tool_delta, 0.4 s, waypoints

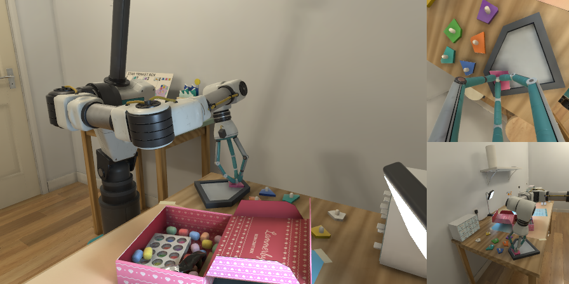R 75 425 969, 22 96 -17, -76 28 59, 8, tips 0 -11 199, 9 5 199, -9 5 199. Camera 462, 0 29 96, 100 1 0

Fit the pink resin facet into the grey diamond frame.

R496500503500500500492t500505498i494495497m506497498
